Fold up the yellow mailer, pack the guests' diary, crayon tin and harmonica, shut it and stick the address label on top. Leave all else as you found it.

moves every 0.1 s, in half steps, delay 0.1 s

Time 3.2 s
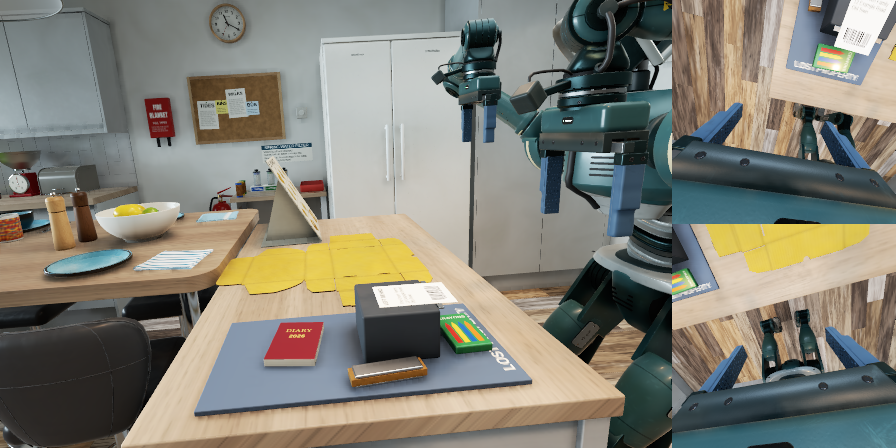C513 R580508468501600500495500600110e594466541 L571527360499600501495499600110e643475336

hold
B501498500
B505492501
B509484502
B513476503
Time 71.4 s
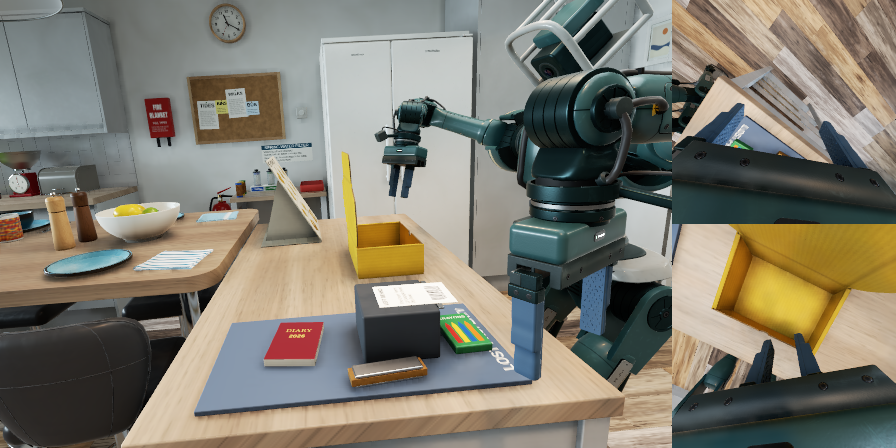C513 R541542499480597483433499574030e574485580 L552552332501600501417501445105e623500353

hold
hold
R501498502
R501496502 L501498502
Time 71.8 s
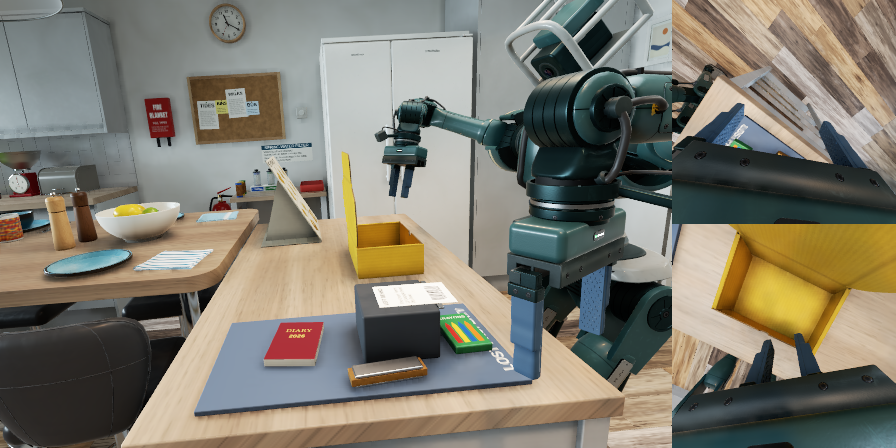C513 R541542499480597483433499574030e574485580 L552551332500600500416500445105e623500353

hold
L500500500
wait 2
B499501497
B497505488
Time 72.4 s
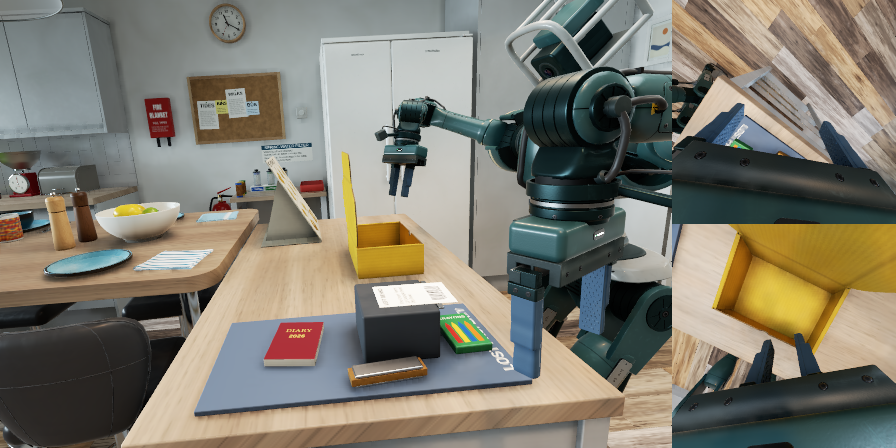C513 R541541499480597483433499574030e574485581 L552551332500600500416500445105e623500353

B495510475
B492515461
B490520450
B488525440
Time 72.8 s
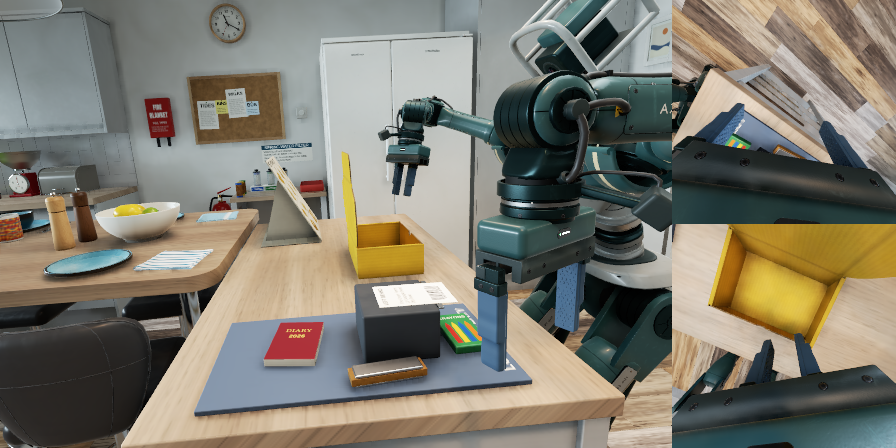C513 R545541504479597485439499580030e588485582 L542551336500600500412500452105e613500351

B486528432
B485530426
B485532422
B485533420
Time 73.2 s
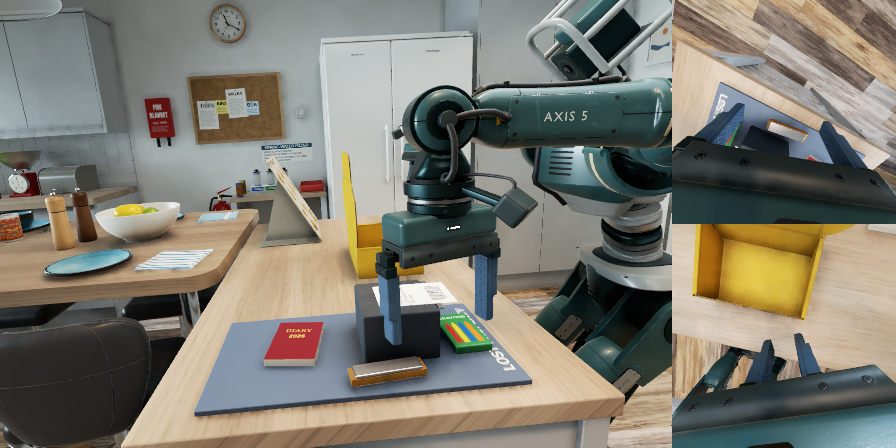C513 R557541513476597489457499590030e616485582 L521551350500600500404500471105e592500350

B485532421
B485530425
B486528431
B488524440
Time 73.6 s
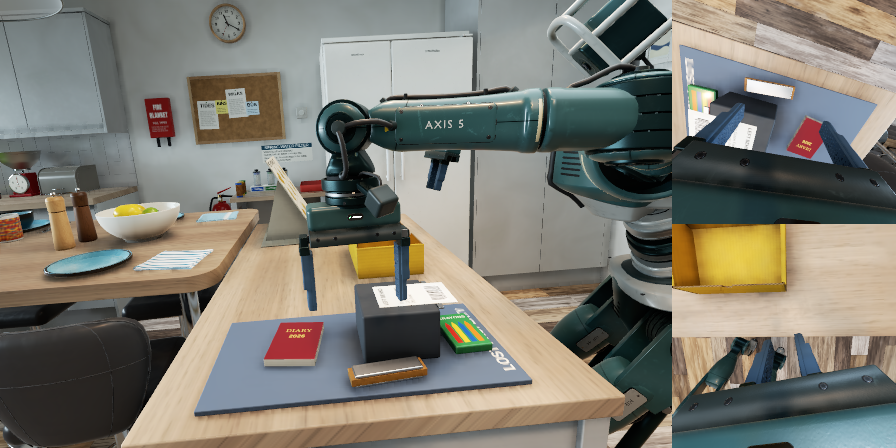C513 R571541520475597494475499597030e638485577 L503551367500600500400500490105e576500352

B490520449
B493515462
B495510474
B497505488
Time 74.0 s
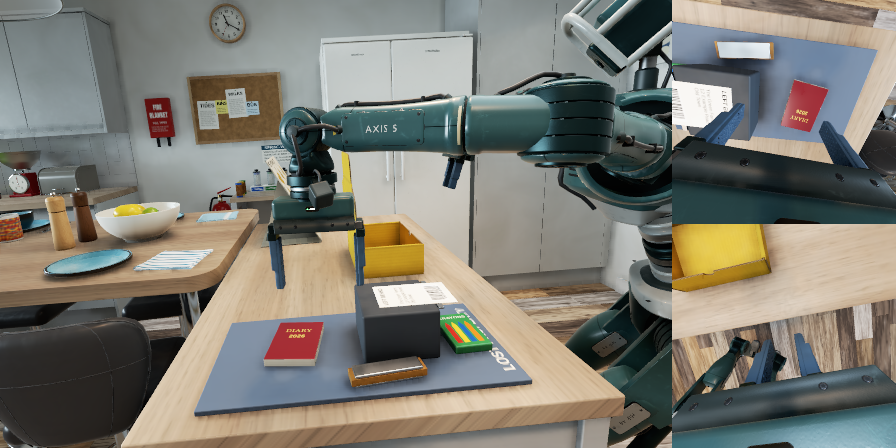C513 R582541524474597498491499600030e658485568 L490551383500600500400500506105e559500357

hold
hold
hold
hold
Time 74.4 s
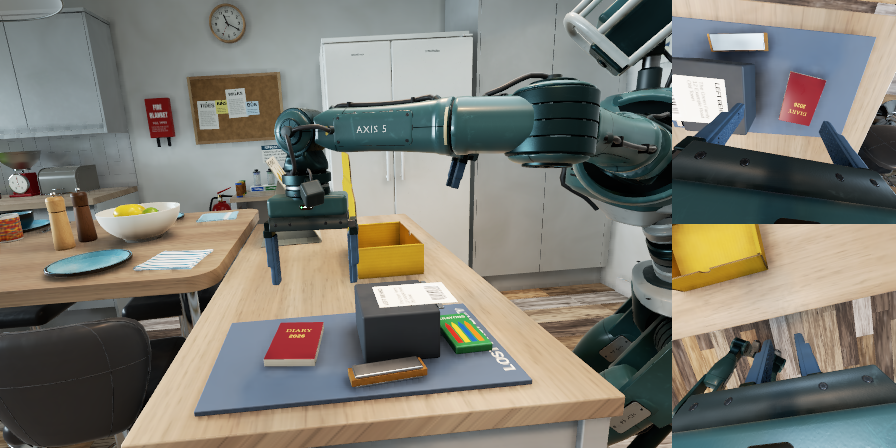C513 R583541524474597499492499600030e659485568 L490551384500600500400500508105e559500357

hold
L469508502
L442520503500502500500
L445542504
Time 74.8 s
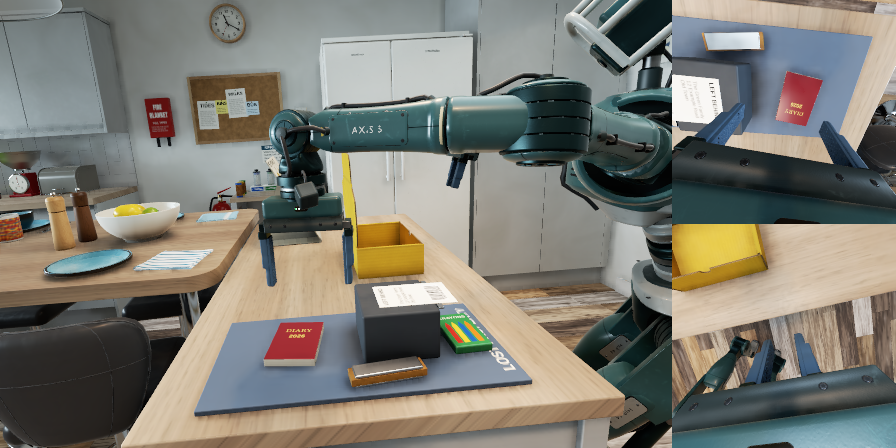C513 R583541524474597499492499600030e659485568 L486552384500600500400500508105e558499359

L469554502
L487540498
hold
L498500501
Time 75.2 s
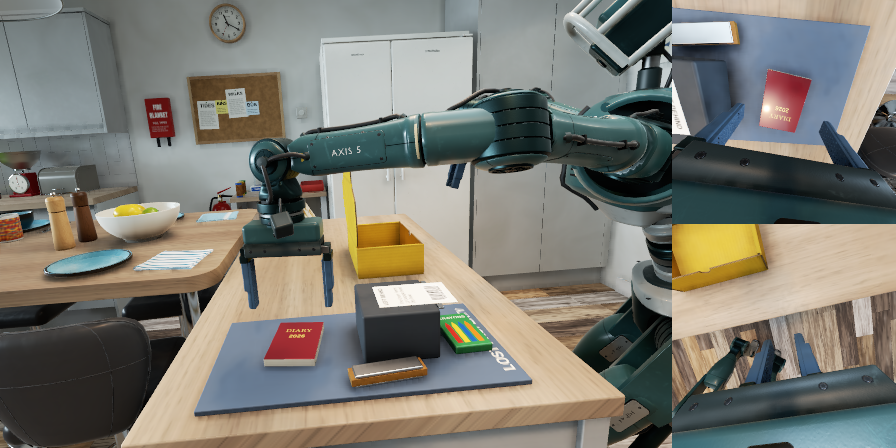C513 R583541524474597499492499600030e659485568 L480560384500600500400500508105e552501367

hold
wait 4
L501498497
hold
hold
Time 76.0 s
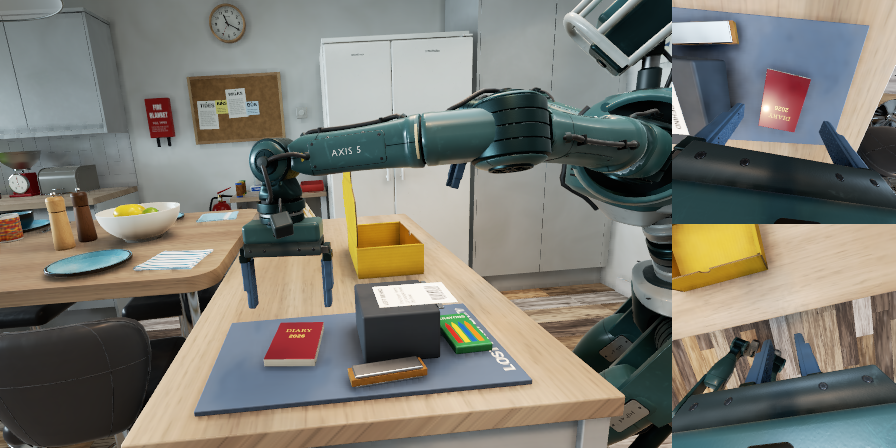C513 R583541524474597499492499600030e659485568 L480560384500600500400500508105e552501367

hold
L502544503502500499500
L505582504
L505586502
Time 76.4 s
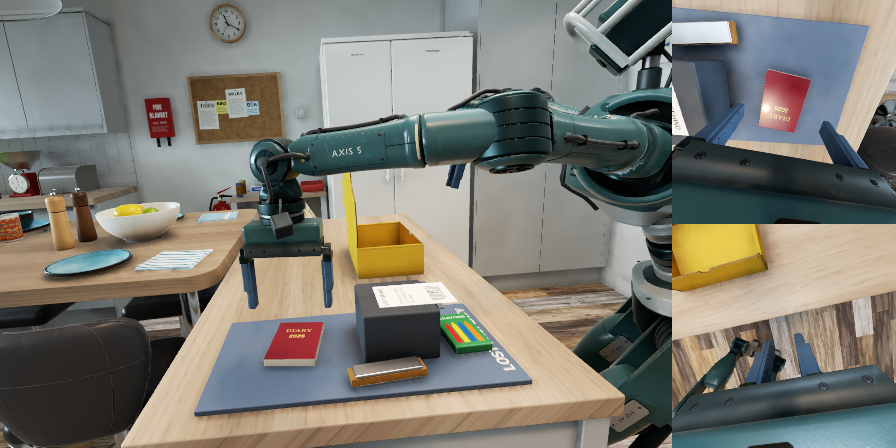C513 R583541524474597499492499600030e659485568 L480563385500600500400500508105e552502367

L501560502e497512506
L501530502e496506505
Le498504501
L502502499
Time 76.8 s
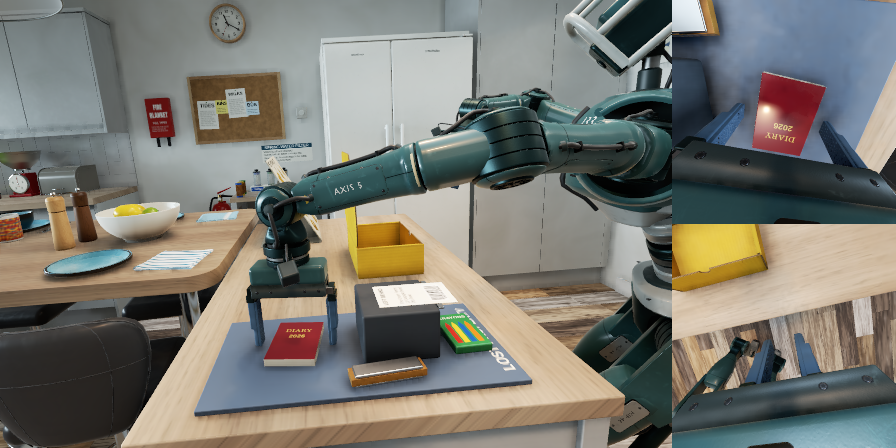C513 R583541524474597499492499600030e659485568 L480576385500600500400500508105e551506368

L500500500500500500460
L500498500500500500460
L500500500500500500460
hold
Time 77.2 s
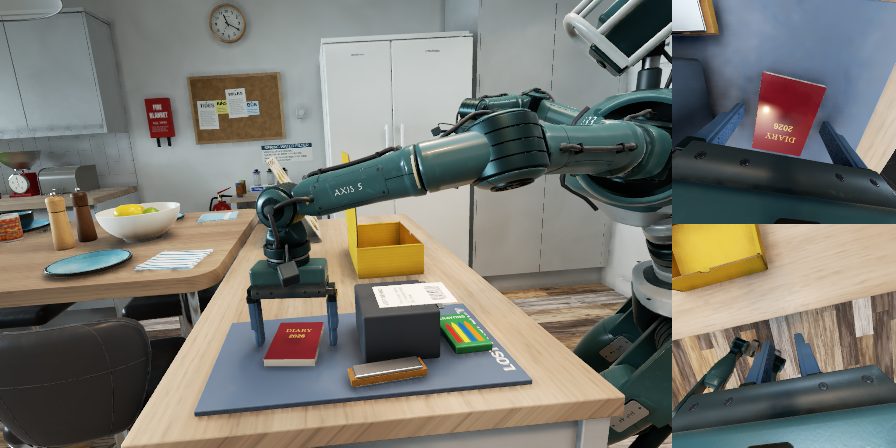C513 R583541524474597499492499600030e659485568 L480576385500600500400500508105e552507368

L500500500500500500460
L500500500500500500468
hold
L500500500
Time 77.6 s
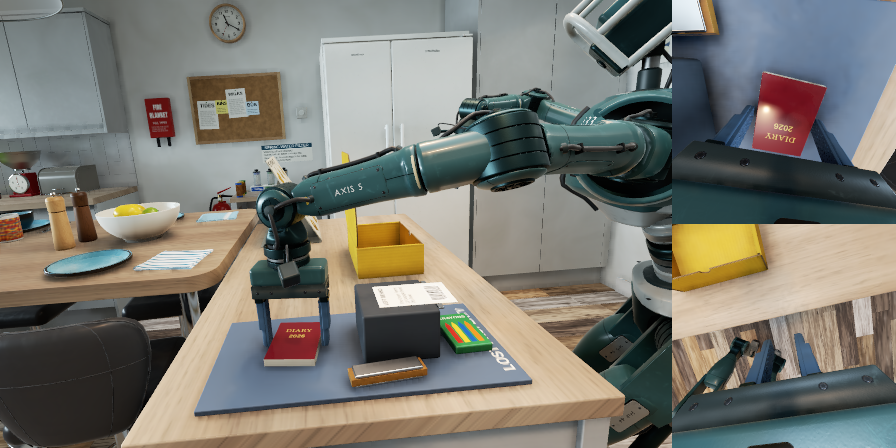C513 R583541524474597499492499600030e659485568 L480576385500600500400500508075e552507368

hold
hold
L500496500
L500478500
L498454501
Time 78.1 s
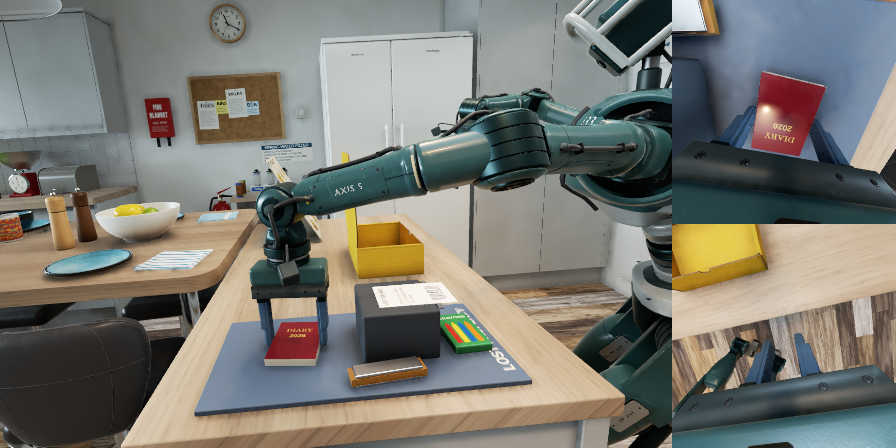C513 R583541524474597499492499600030e659485568 L480575385500600500400500508074e552506367

L498432501
L498422501
L500418500e504468500
L500424500e505466504
